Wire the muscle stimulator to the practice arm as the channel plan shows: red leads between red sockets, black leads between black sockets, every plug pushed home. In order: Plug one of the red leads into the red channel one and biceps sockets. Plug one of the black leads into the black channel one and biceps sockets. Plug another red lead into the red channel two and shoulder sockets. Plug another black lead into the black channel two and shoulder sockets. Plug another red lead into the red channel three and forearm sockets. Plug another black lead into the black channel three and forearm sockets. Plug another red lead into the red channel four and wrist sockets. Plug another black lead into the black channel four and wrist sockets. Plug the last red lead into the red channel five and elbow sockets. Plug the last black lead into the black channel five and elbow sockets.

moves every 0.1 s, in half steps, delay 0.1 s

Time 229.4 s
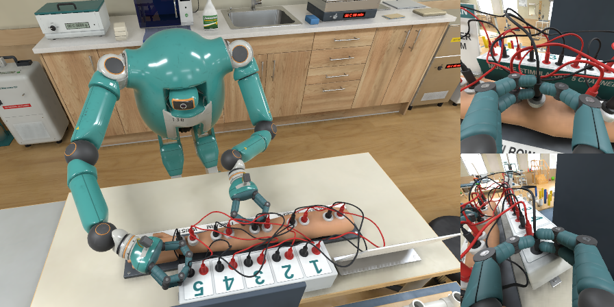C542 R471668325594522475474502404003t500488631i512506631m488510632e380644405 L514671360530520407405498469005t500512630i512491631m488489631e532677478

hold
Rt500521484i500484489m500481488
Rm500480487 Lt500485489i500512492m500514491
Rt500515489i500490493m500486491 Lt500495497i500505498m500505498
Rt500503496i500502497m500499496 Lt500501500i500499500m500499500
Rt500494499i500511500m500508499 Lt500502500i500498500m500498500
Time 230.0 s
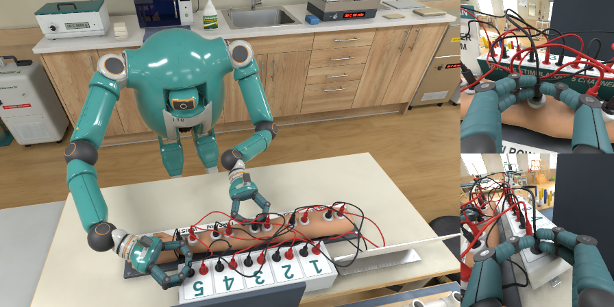C542 R471668325594522475474502404003t500488631i512506631m488510632e380644405 L514670360530520407405498469005t500512630i512491631m488489631e532677478

Rt500492499i500513500m500509499 Lt500504500i500496500m500496500
R500504500t500491500i500511501m500509500 Lt500505500i500495500m500495500
Rt500496500i500505500m500504500 Lt500506500i500492500m500493500
Ri500501500
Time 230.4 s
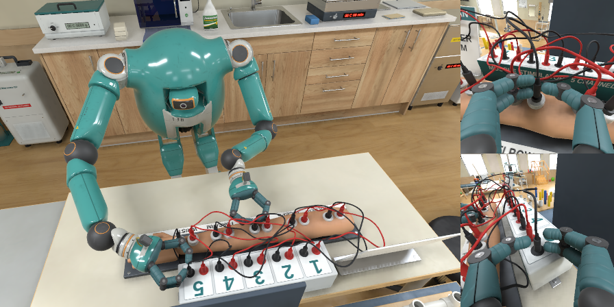C542 R471667325594522475474502404019t500481629i512518630m488518631e380644405 L514670360530520407405497469012t500516630i512488631m488486631e532677478

hold
hold
Lm500500499
hold
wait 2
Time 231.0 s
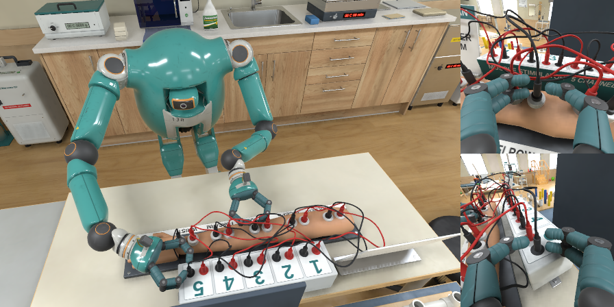C542 R471668325594522475474502404021t500480629i512519630m488519630e380644405 L514670360530520407405497469021t500520630i512481631m488481630e532677478

hold
R495502501 L499498502
R491500504 L500492504
R481488505 L499472509
R471474508 L497450512
R468452511 L496424514504502498500e518478478
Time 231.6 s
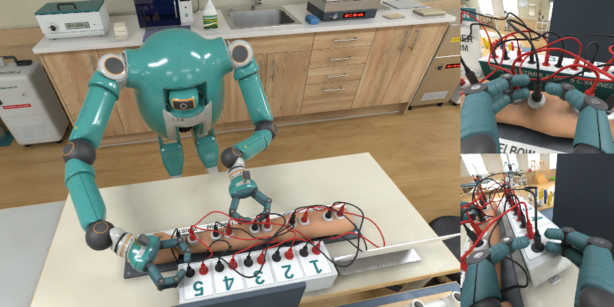C542 R469667326594522475474502404021t500480629i512519630m488519630e377644405 L514668361530520407405497469021t500520630i512481631m488481630e533677478

R470430515501500503500 L497408520508506495500e528466470
R475414525499498509500 L499404532515510491500e538458469
R478412543498496515500 L499416544522514487500e543454472
R480426567498494522500 L499434556528520482500e549450478
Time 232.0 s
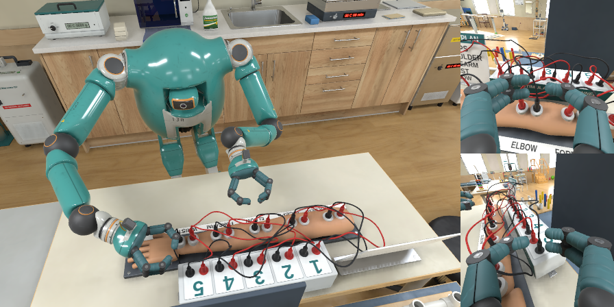C542 R463653329594525475474501403021t500480629i512519630m488519630e365635405 L513649366527525407404503473021t500520630i512481631m488481630e538671473

R478442585496494530500 L498452564532526478500t500504500i500496499m500496500e552450485
R476458600494492536500 L496468568538528476500t500512500i500488499m500488500e549448485
R474470608495492539500t500496500i500504500m500504500 L496478572539528475500t500516506i500481508m500481508e543446484
R473478613497492540500t500488501i500513500m500512500 L495482577540530473500t500515508i500484508
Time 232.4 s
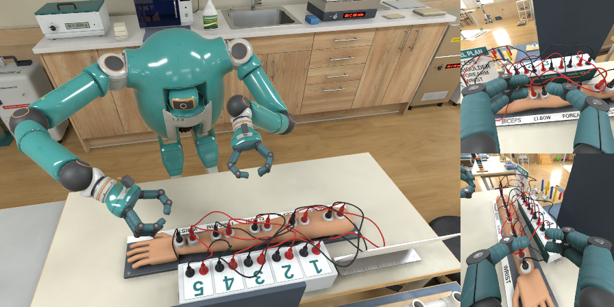C542 R458640347587543477479492403021t500480629i512519630m488519630e349613408 L512639379516543411403522493029t500524630i512478630m488478631e549660469

R472482614496492542500t500484506i500518508m500518508 L496488580540530473500t500509506
R475484614497492540500t500486507 L495492577538526476500e538436488
R476490612498492538500i500509506 L495496570534524479500e545426492
R478494606498492534500 L497498552525518485500e535438496
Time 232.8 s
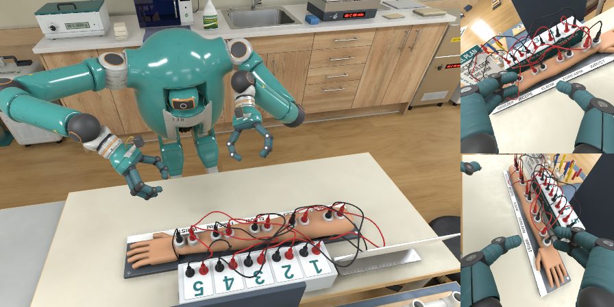C542 R451636371572566479487483402051t500466634i512534637m488534637e341596415 L511636396509564423410539522059t500538637i512462638m488462638e557648466

R479500595498494529500 L498500534517510492500e520462498
R485500571498494522500 L500500516509504496500e508480498
R490498543499496513500
R495500520500498507500t500499500
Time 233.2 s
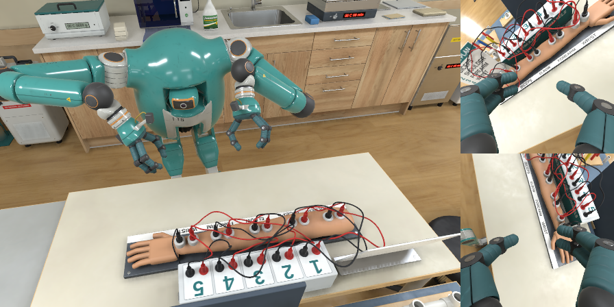C542 R446636391557580480496478403058t500462637i512537638m488537638e339589419 L510636405508573432416542535059t500538637i512462638m488462638e562639466

hold
hold
hold
hold
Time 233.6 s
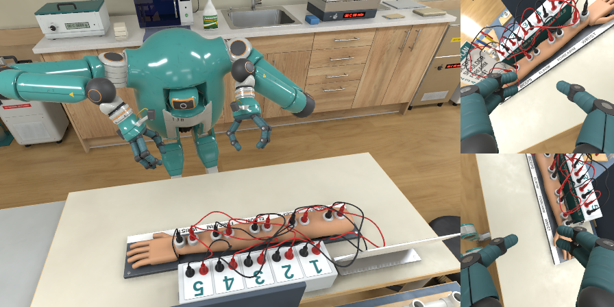C542 R445636393555581480497478403058t500461637i512537638m488537638e340589419 L510636405508573432416542535059t500538637i512462638m488462638e562639466

hold
hold
hold
hold
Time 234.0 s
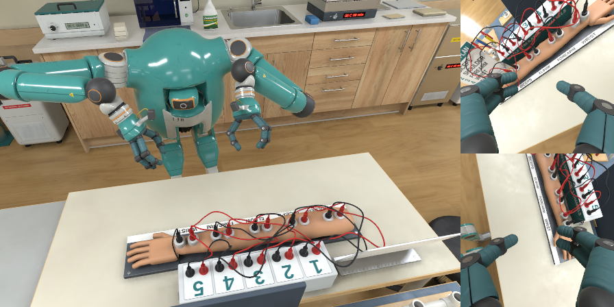C542 R445636393555581480498478403059t500461637i512537638m488537638e340589419 L510636405508573432416542535059t500538637i512462638m488462638e562639466

hold
hold
hold
hold
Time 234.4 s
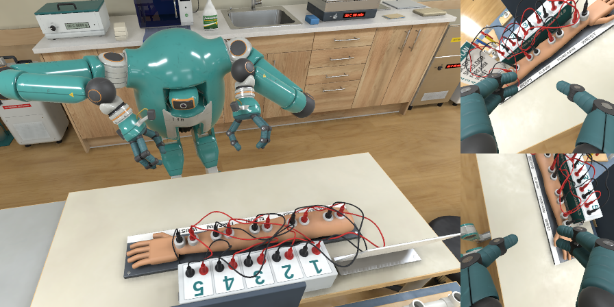C542 R445636393555581480498478403059t500461637i512537638m488537638e340589419 L510636405508573432416542535059t500538637i512462638m488462638e562639466

done
